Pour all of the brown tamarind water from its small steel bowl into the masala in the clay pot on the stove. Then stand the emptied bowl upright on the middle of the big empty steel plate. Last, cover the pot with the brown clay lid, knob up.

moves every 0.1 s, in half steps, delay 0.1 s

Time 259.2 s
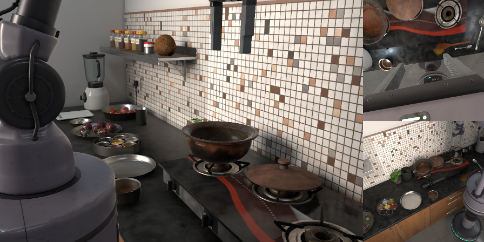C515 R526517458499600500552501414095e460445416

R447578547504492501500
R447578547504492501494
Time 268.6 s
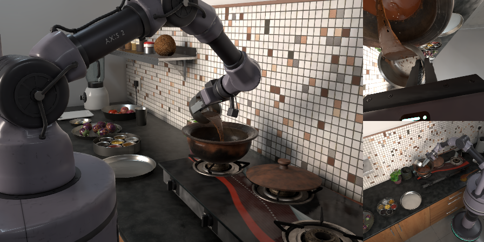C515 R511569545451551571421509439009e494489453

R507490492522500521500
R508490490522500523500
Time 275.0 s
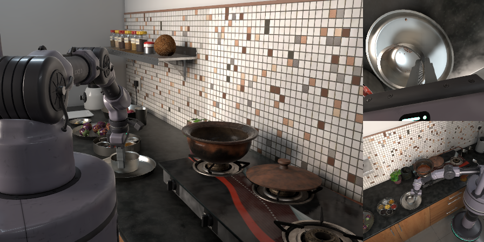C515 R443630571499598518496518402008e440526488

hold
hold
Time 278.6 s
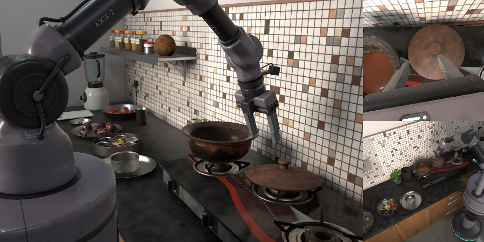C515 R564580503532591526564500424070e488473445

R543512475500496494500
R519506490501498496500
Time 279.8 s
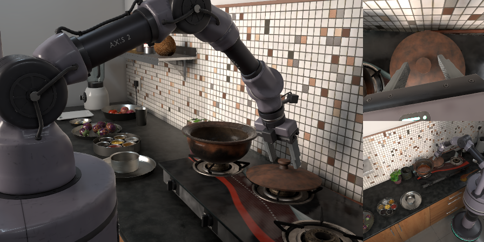C515 R578600504534590527567497426070e500493447

hold
R500500500500500500460
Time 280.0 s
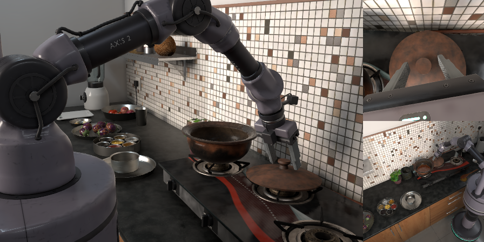C515 R578600504534590527567497426070e501493448

R500500500500500500460
R500500500500500500460
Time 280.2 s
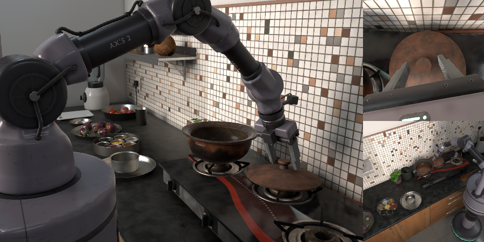C515 R578600504534590527567497426070e501493448

hold
hold
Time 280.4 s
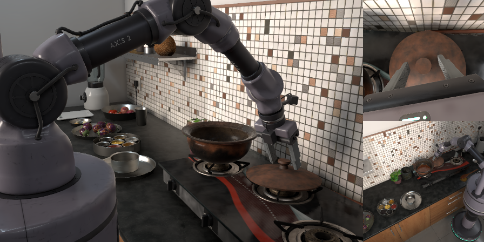C515 R578600504534590527567497426060e501493448

R500500500500500500460
R500500500500500500490
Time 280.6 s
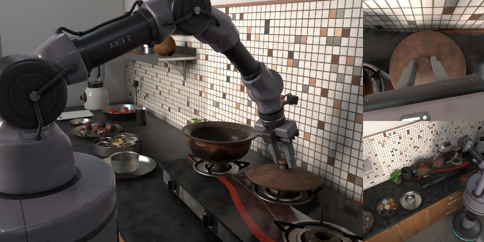C515 R578600504534590527567497426037e501493448

R500500500500500500490
R500496500500500500490
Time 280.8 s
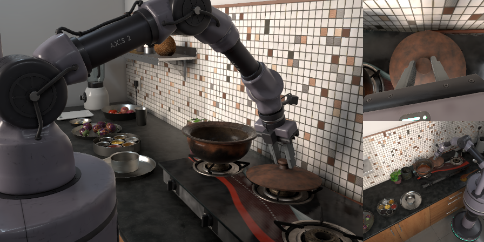C515 R578600504534590527567497426037e501493448

R501478498
R501454496501500498500
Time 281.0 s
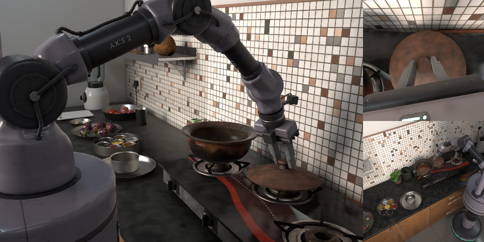C515 R578600504534590527567497426037e501493448

R503430491505500498500
R505410485510500497500
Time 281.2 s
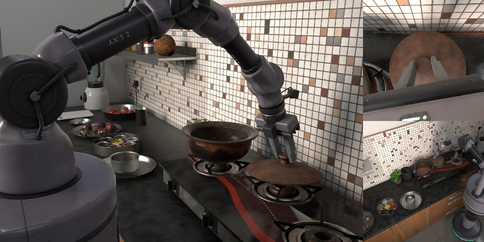C515 R578594503535590528567497426037e500490447

R505404485508500496500
R503406491505500498500
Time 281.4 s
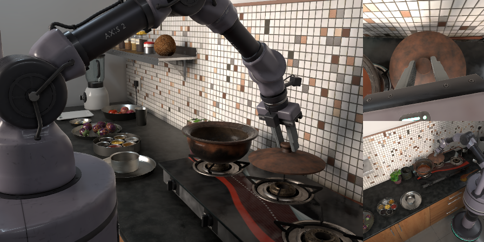C515 R578584502536588531567499426037e498484444

R501422496
R503442499
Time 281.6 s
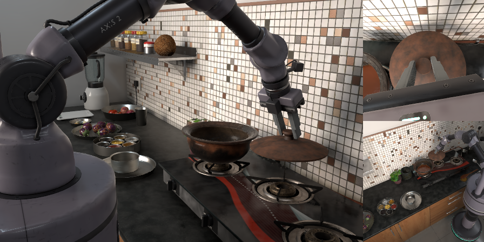C515 R579574501536587533567500426037e495478441

R502468501
hold
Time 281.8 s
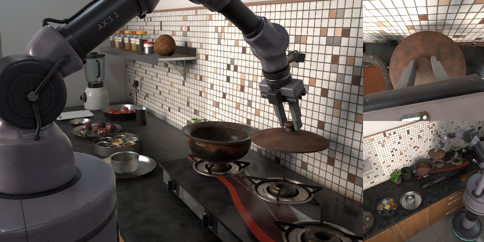C515 R579569501536587533567500426037e494476440

hold
hold
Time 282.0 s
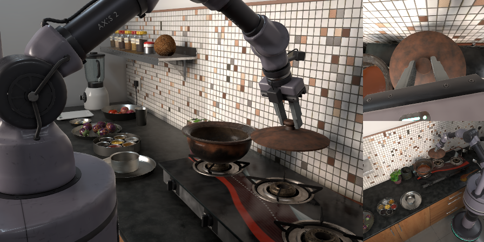C515 R579569501536587533567500426037e494475440

R483494513
R465492532
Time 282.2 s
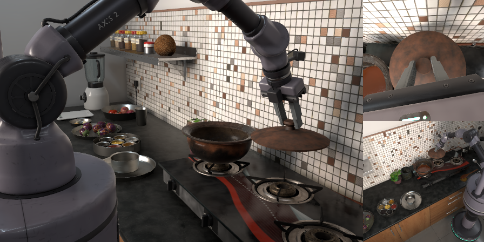C515 R578569501536587533567500426037e494475440

R447492549
R436494560
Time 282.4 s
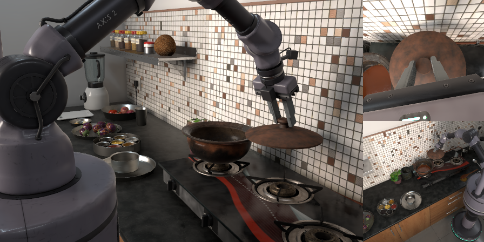C515 R574569506536587532567500425037e492474441

R431494565
R428494566
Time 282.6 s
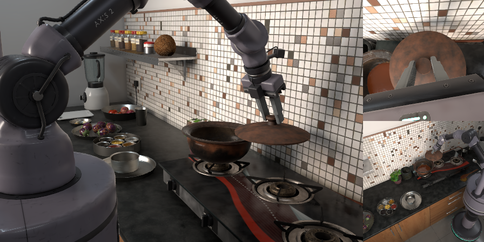C515 R566568513537587532567500425037e488473444

R427496568
R425498567
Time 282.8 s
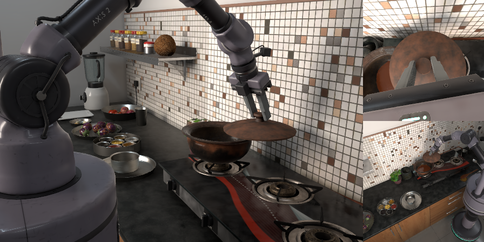C515 R559568520537587532567500425037e484472448

R427498568
R427498568
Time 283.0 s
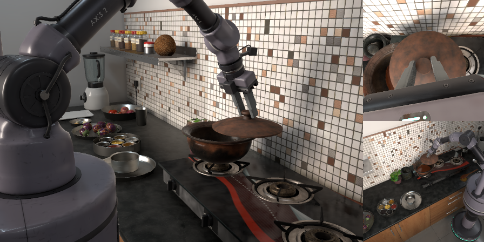C515 R550568528537587532567500425037e480472451

R428498566
R434502561
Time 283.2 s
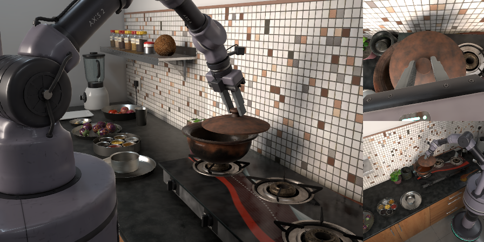C515 R543568535536587532566500425037e476472455

R450516546
R467532527
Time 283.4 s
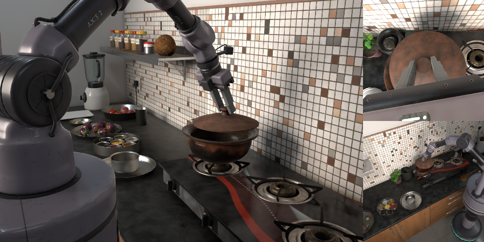C515 R536569542536587532566500425037e473473459

R485534512
R495528502
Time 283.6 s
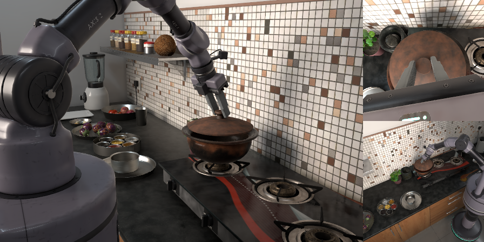C515 R533573544536587532567500425037e472475461

R499514497
R501502498
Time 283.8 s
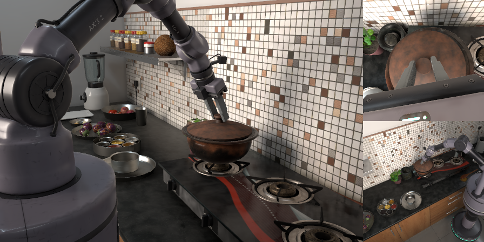C515 R533576544536587533567500426037e472477462

hold
hold
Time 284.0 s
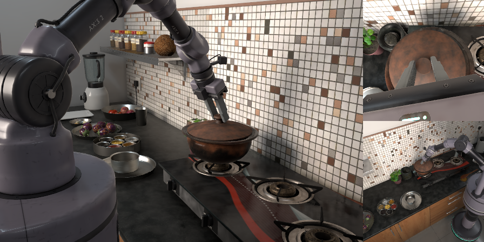C515 R533576544536587533567501426037e472477462

R500502500500500500533
hold
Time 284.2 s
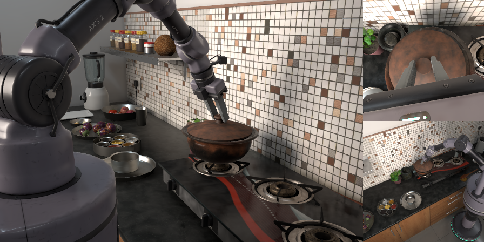C515 R533576544536587533567501426037e472477462

hold
hold
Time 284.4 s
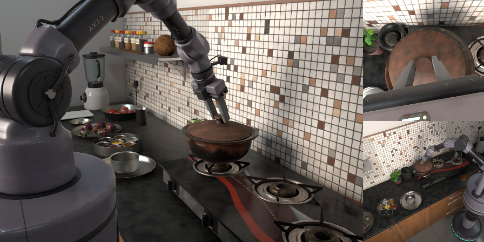C515 R533576544536587533567501426053e472477462

hold
hold
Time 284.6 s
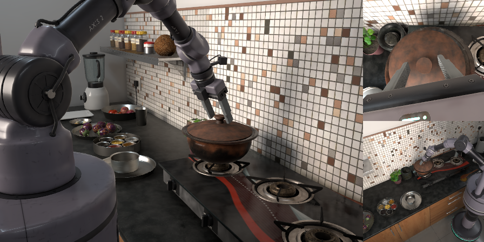C515 R533576544536587533567501426070e472477462

R497490497498502499507
R491474490
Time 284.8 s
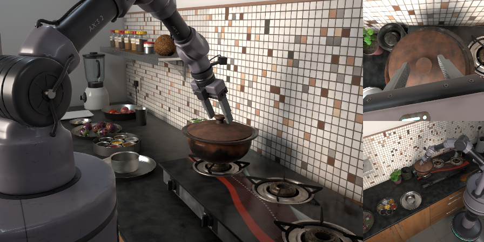C515 R533576544536587533567500426077e472477462

R483456483500500500513
R474442476
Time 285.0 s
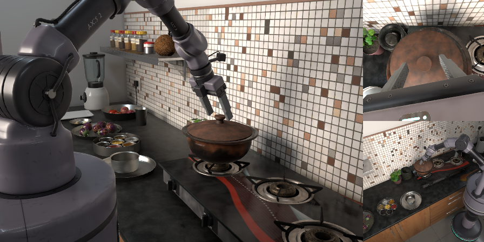C515 R531573543536587532566500425086e471475461

R471434473499500502513
R471430473
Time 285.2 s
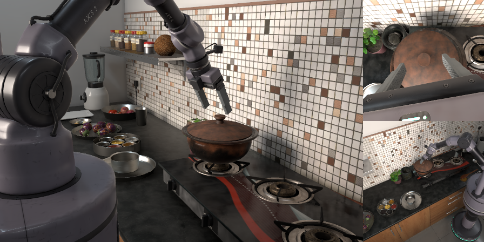C515 R528566540536587533567501425099e469470458

R474436476498500499507
R479450482
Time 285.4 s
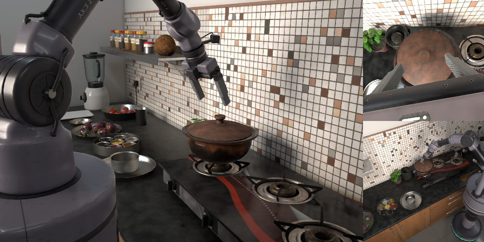C515 R525558537536587533567501425110e466465454

R487468489499500502500
R495488496
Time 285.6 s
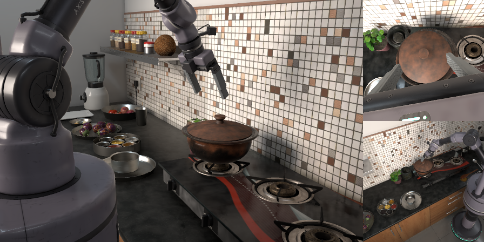C515 R523553535537587533567500425110e463461450

hold
hold
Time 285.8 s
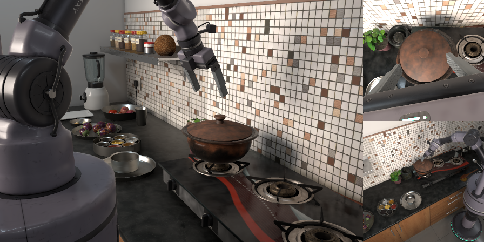C515 R523552535536587533567501425110e463460449

hold
hold
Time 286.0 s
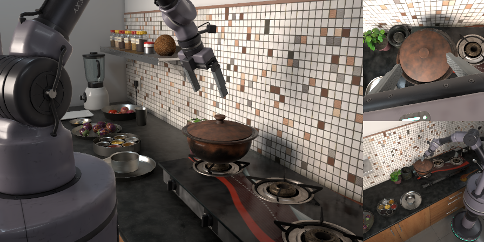C515 R523552535536587533567501425110e463460449

hold
hold
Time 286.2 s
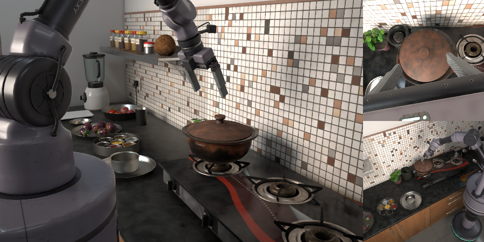C515 R523552535536587533567501425110e463460450

hold
hold
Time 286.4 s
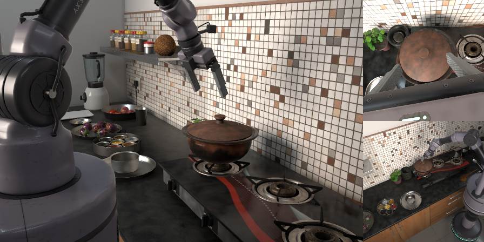C515 R523552535536587533567501425110e463460450

hold
hold
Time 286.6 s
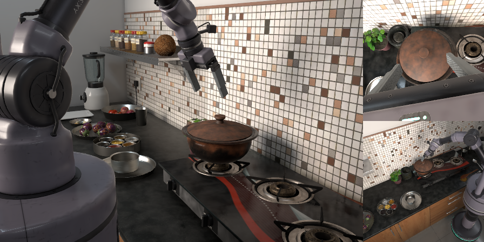C515 R523552535536587533567501425110e463460450

hold
hold
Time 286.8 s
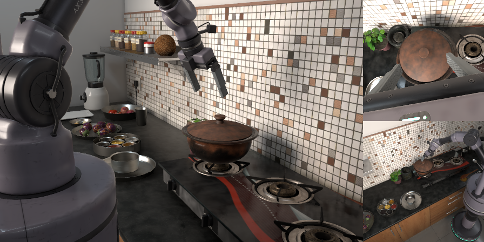C515 R523552535536587533567501425110e463460450

hold
hold
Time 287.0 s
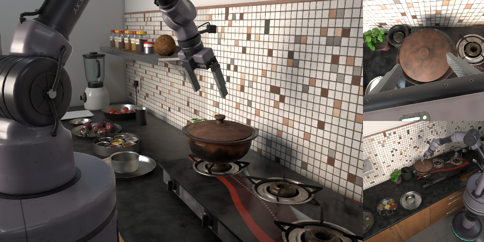C515 R523552535536587533567501425110e463460450

hold
hold
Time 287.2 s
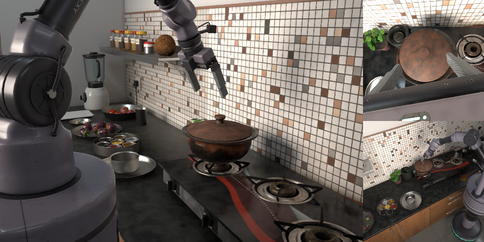C515 R523552535536587533567501425110e463460450

done
